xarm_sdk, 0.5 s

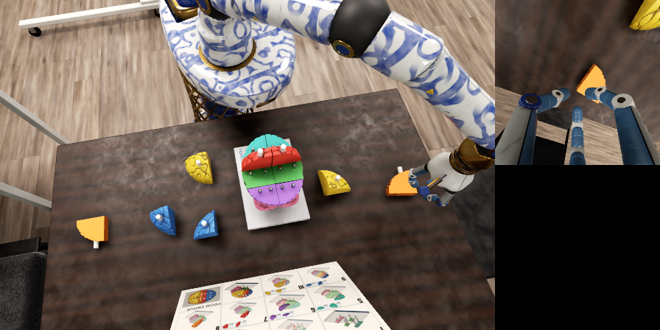R 617 301 854, 4 -1 -100, -93 38 -4, 28, tips 0 -22 147, 19 11 147, -18 11 147. Base. Camera 635 -189 1566, -36 14 -92, 43 90 -3
arm.set_servo_cartesian([616.8, 301.0, 854.3, -177.8, 0.1, -112.1])
arm.set_gripper_position(166)
arm.move_thumb(0.0, -22.1, 146.8)
arm.move_index(19.4, 10.8, 146.7)
arm.move_middle(-18.5, 10.6, 146.8)
base.move(0.0, 0.0, 0.0)

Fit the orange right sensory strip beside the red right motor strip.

arm.set_servo_cartesian([542.4, 334.7, 828.1, -157.4, 0.3, -114.2])
arm.set_gripper_position(146)
arm.move_thumb(0.0, -20.4, 146.4)
arm.move_index(17.7, 10.3, 146.8)
arm.move_middle(-17.4, 10.1, 146.9)
base.move(0.0, -0.1, 0.0)
